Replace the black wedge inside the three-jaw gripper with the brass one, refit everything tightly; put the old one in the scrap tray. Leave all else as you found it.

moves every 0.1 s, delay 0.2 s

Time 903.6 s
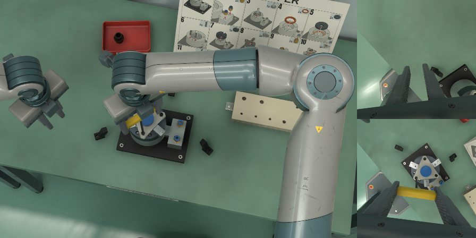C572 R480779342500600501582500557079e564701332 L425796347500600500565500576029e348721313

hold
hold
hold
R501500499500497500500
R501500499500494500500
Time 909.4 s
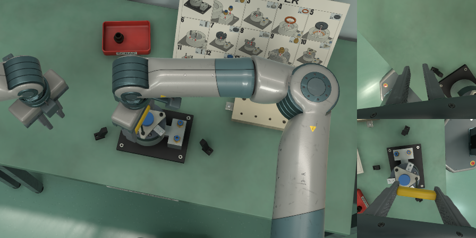C572 R480783342500600500456500410079e564724337 L425796347500600500565500576029e348721313

R501501499500571500500
R501501499500573500500
R501501499500573500500
R501501499500573500500e498489498
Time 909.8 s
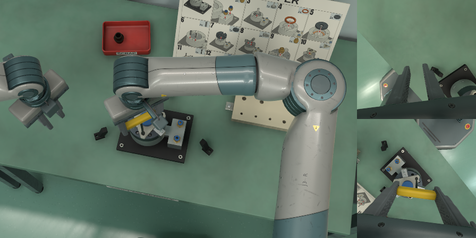C572 R480783342500600500408500461079e565716335 L425796347500600500565500576029e348721313

R501501499501573500500
R501501499501573500500
R501501499501573500500e499486497
R501501499500574501500
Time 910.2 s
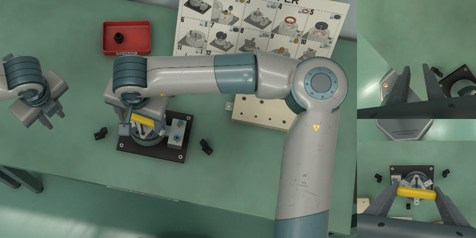C572 R480783342500600500410500543079e565712335 L425797347500600500565500576029e348721313

R501501499500574501500
R501501499500573500500e497485496
R501501499500573500500
R501501499500574500500
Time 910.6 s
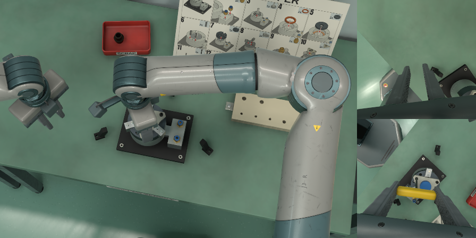C572 R480783342500600500473500596079e564707333 L425796347500600500565500576029e348720313

R501501499501575500500
R501501499501576500500e493482495
R501501499501576500500
R501501500500577500500e492478493
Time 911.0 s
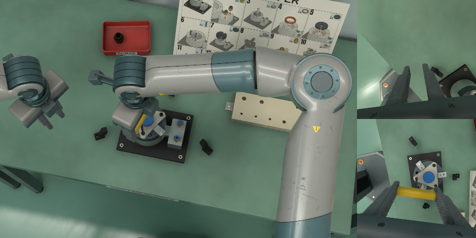C572 R480783342500600500545500589079e563701332 L425796347500600500565500576029e348721313

R501501500500577500500
R501501499500577500500
R501501499501576499500
R501501499501576499500
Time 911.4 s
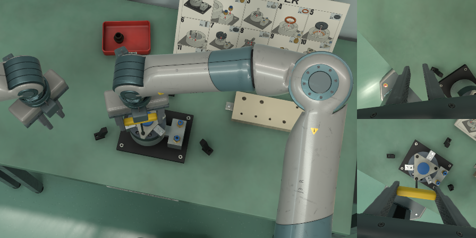C572 R480783342500600499599500510079e562694329 L425796347500600500565500576029e348721313

R501501499501577500500e486475489
R501500499500565500500
R501496499501535500500
R501493499500499500500
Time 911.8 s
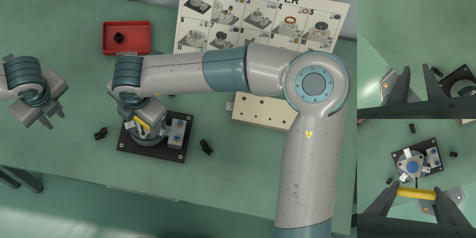C572 R480783342500600500571500430079e558686326 L425796347500600500565500576029e348721313

R501492499500464500500
R501495499500442500500
R501498499501430500500e509524511
R500499499501426500500
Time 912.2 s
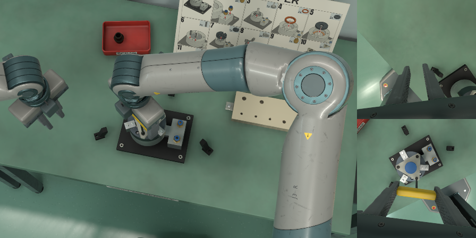C572 R480782342500600500574500432079e558684325 L425797347500600500565500576029e348721313

R500499499501425500500
R501499499500425500500
R501499499500426500500
R501499499500426500500e504523508
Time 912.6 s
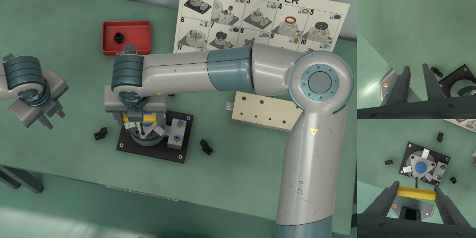C572 R480782342500600501600500500079e561691328 L425796347500600500565500576029e348721313

R501499498500426500500
R501499498500425499500
R501499498500425500500
R501499499500425500500e502519506
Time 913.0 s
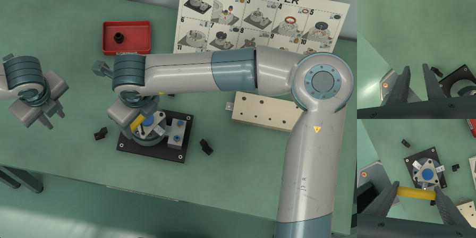C572 R480782342500600500556500583079e563699331 L425797347500600500565500576029e348721313

R501500499500425500500
R501500499500425500500
R501500499500426500500
R501499499500426500500e500516504
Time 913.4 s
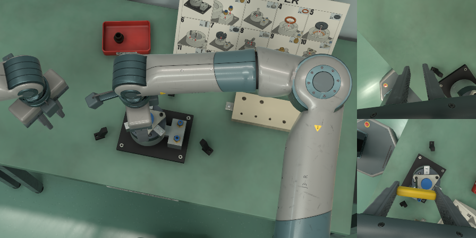C572 R480782342500600500472500596079e564705333 L425796347500600500565500576029e348721313

R501499499501426500500
R501499499501425500500
R501499498500425500500
R501499499500425499500
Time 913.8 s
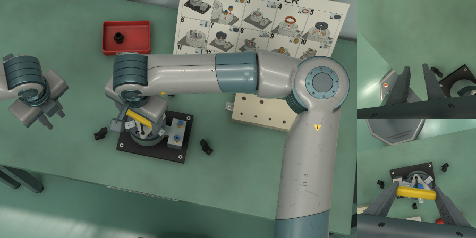C572 R480782342500600500409500541079e565711334 L425796347500600500565500576029e348720313

R501499499500427499500e499511502
R501499499501428499500
R501499499501429500500
R501500499500434500500
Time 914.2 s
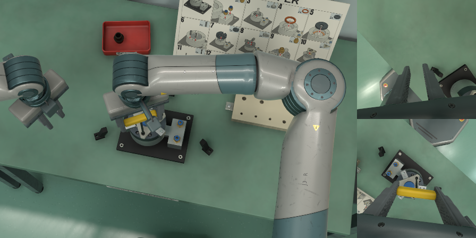C572 R480782342500600500406500466079e565716335 L425797347500600500565500576029e348721313

R501504499500454500500
R501507499500476500500
hold
R501504499
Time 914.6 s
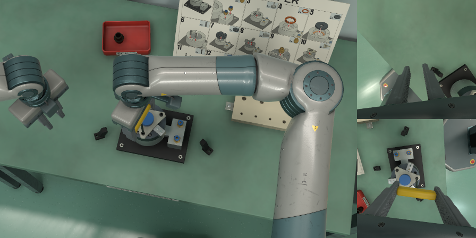C572 R480783342500600500458500409079e565720336 L425796347500600500565500576029e348721313

hold
hold
R501501499501524500500
R501501499501548500500
R501501499501567500500e500491499
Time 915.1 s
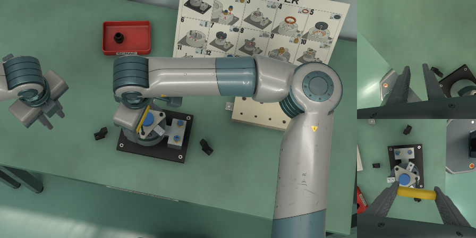C572 R480783342500600500461500408079e565721336 L425796347500600500565500576029e348721313

R501501499500572500500
R501501499500574500500
R501501499500574500500e500489498
R501501499500574500500
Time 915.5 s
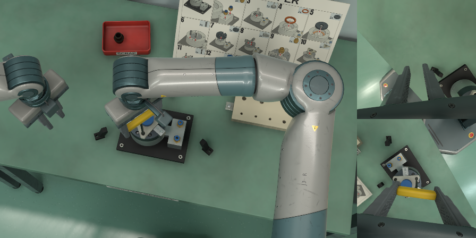C572 R480784342500600500415500448079e565718336 L425796347500600500565500576029e348721313

R501501499501574500500
R501501499501574500500
R501501499501574500500e501486497
R501501499501574501500
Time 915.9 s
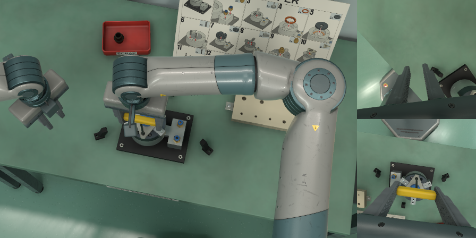C572 R480784342500600500402500520079e565714335 L425797347500600500565500576029e348721313

R501501499500574501500
R501501499500575500500
R501501499500575500500
R501501499501574500500e497484496
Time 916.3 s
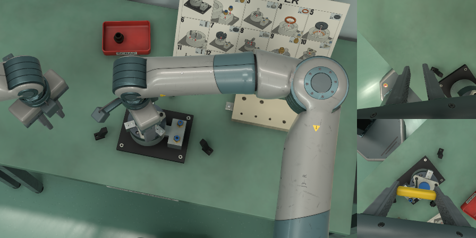C572 R480784342500600500460500591079e564710334 L425796347500600500565500576029e348721313

R501501499501574500500
R501501499501574500500
R501501500500574500500e495482495
R501501500500574500500
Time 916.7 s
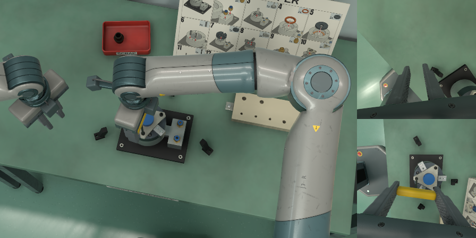C572 R480784342500600500542500591079e564704333 L425796347500600500565500576029e348721313

R501501500501574500500
R501501499501575500500
R501501499501576500500
R501501499501577500500e491477492
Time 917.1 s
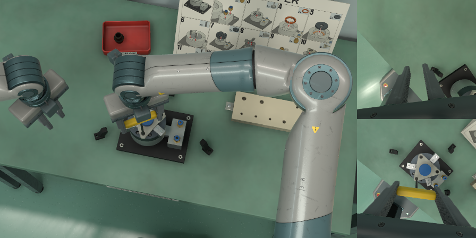C572 R480784342500600499593500538079e563698331 L425796347500600500565500576029e348721313

R501501499500577500500
R501500499500572500500
R501497499500545500500
R501493499501511499500
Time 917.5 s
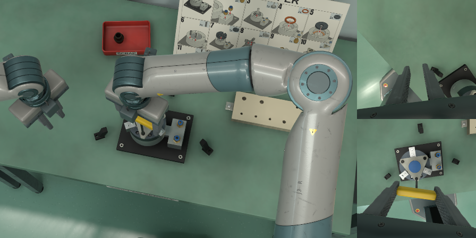C572 R480784342500600500583500444079e560690328 L425796347500600500565500576029e348720313

R501492499501473499500
R501494500500447500500
R501498499500432500500e508524510
R501499499500427500500
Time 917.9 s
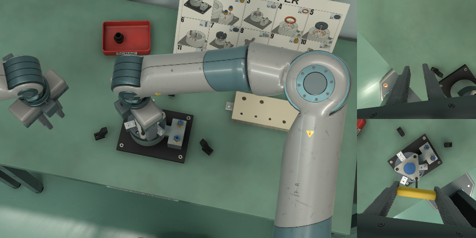C572 R480782342500600501564500423079e559687327 L425797347500600500565500576029e348720313

R501499499500425500500
R500499499500425500500
R500499498500425500500e504523508
R501499499500426500500
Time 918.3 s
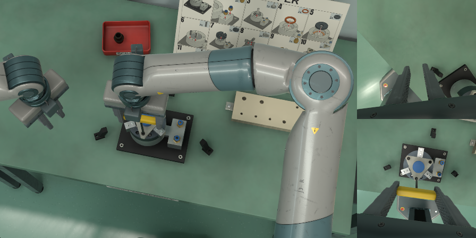C572 R480782342500600500598500483079e562695330 L425797347500600500565500576029e348721313

R501499498500426500500
R501500499500426500500e503520506
R501499499500425500500
R501499499500425500500
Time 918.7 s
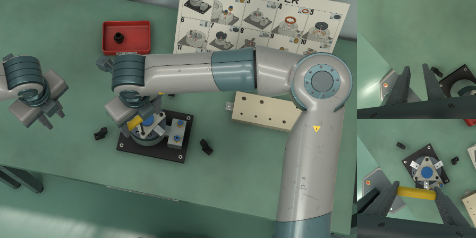C572 R480782342500600500569500572079e564702332 L425796347500600500565500576029e348721313

R501499498500425500500
R501499498500425500500e501517504
R501499499500425500500
R501499499500426500500
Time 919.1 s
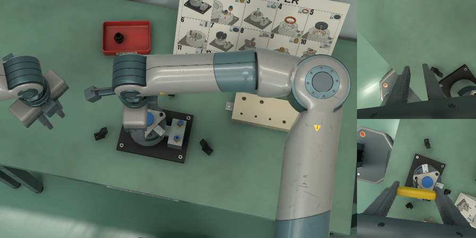C572 R480782342500600500489500599079e564708334 L425796347500600500565500576029e348721313

R501499499500426500500
R501500499500426500500e500514503
R501499499501426500500
R501499498501427500500
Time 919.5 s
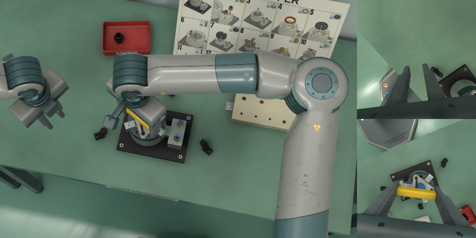C572 R480782342500600500417500556079e565713335 L425796347500600500565500576029e348721313

R501499498501428499500
R501499499500429499500
R501499499500429499500
R501499499500430500500e498511502
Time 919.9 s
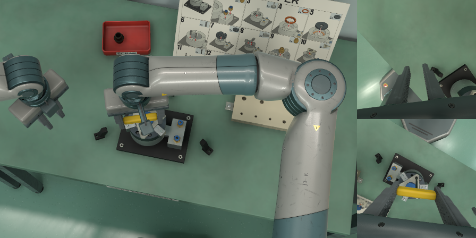C572 R480782342500600500403500474079e565717336 L425796347500600500565500576029e348721313

R501502499500445500500
R501507499500468500500
R501507499
R501504499501497500500
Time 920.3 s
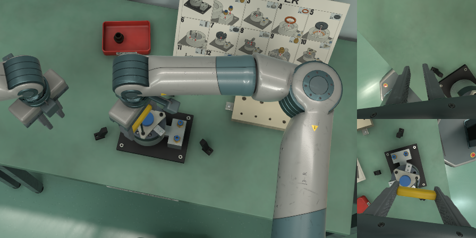C572 R480782342500600500451500413079e565721336 L425796347500600500565500576029e348720313

R501501499
hold
hold
R501501499500524500500e501494499
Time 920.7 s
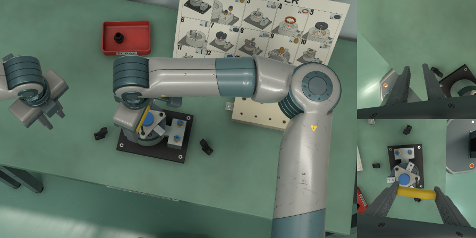C572 R480784342500600500461500408079e565722336 L425796347500600500565500576029e348720313

R501501499500547500500e500479497
R501501499500567500500e500474496
R501501499501572500500
R501501499501574500500
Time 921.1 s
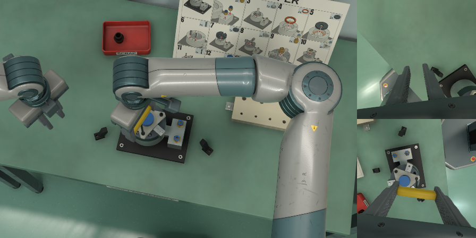C572 R480784342500600500443500418079e565720336 L425797347500600500565500576029e348721313

R501501499500574500500e500486497
R501501499500574501500
R501501499500574501500
R501501499501573500500
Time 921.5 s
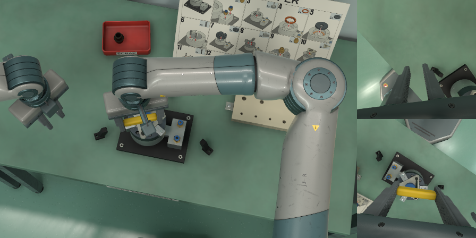C572 R480784342500600500401500488079e564713335 L425797347500600500565500576029e348721313

R501501499500574500500e498486497
R501501499500574500500
R501501499500574500500
R501501499501573500500
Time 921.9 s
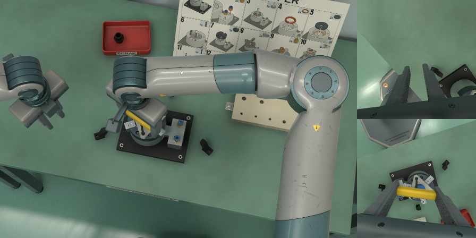C572 R480784342500600500426500567079e564708334 L425796347500600500565500576029e348721313

R501501499501574500500e496483495
R501501499501574500500
R501501499501574500500
R501501499501574500500e493480494
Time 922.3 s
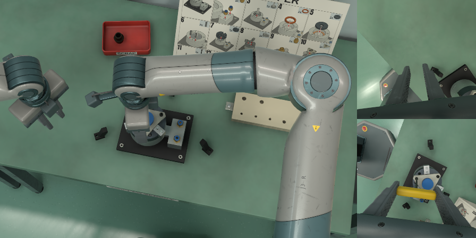C572 R480784342500600500501500600079e563702332 L425797347500600500565500576029e348721313

R501501499500575500500
R501501500500576500500
R501501500500577500500e490477491
R501501499501577500500
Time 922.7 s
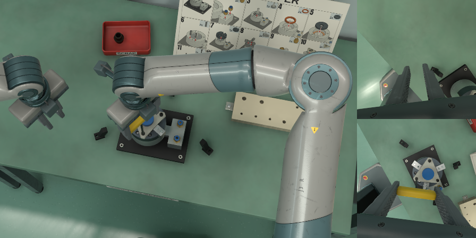C572 R480784342500600500569500572079e562696330 L425796347500600500565500576029e348720313

R501501499501577500500
R501501499501577499500
R501501500500577499500
R501500500500568500500
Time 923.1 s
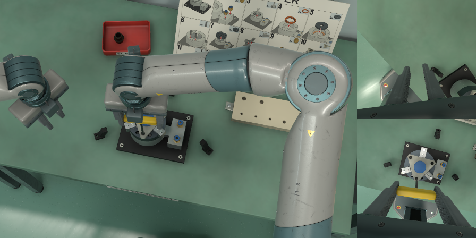C572 R480784342499600500598500480079e559687327 L425796347500600500565500576029e348721313

R501496499501539500500
R501493499501503500500
R501493499501466499500
R501495499500443500500e509519510
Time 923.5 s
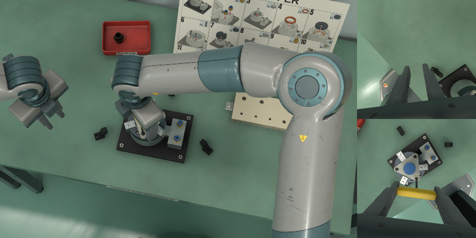C572 R480784342500600500556500417079e555680323 L425797347500600500565500576029e348721313

R501498499500430500500
R501498499500427500500
R501499499500426500500
R500499498500425500500
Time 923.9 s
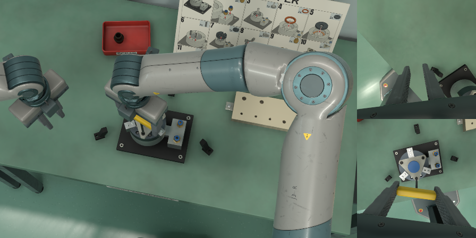C572 R480782342500600500590500456079e558684325 L425796347500600500565500576029e348721313

R500499498500425500500e508526511
R501499499500425500500
R501499499500426500500
R501500498500426500500e504523508
